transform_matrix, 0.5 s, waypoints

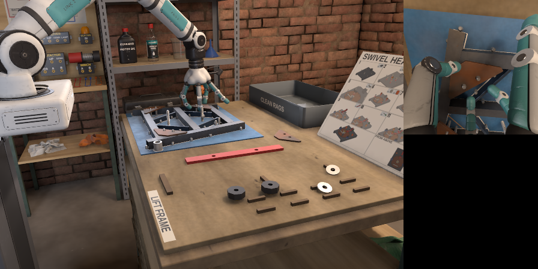R 627 304 56, 4 3 -100, -75 -66 -5, 66, tips 0 -41 146, 110 -35 132, 25 34 147, -24 33 147, -113 -37 129. Base. Camera 258 -982 394, 26 91 -33, 96 -29 -4
matrix: 0.656 -0.754 0.038 0.627 -0.754 -0.656 0.030 0.304 0.003 -0.048 -0.999 0.056; gripper: 0.066; thumb: 0.000 -0.041 0.146; index: 0.110 -0.035 0.132; middle: 0.025 0.034 0.147; ring: -0.024 0.033 0.147; little: -0.113 -0.037 0.129
base: 0.000 0.000 0.000

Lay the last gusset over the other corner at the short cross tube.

matrix: 0.768 -0.638 0.048 0.641 -0.639 -0.769 0.017 0.279 0.026 -0.044 -0.999 0.096; thumb: 0.000 -0.042 0.147; index: 0.114 -0.037 0.128; little: -0.112 -0.037 0.129
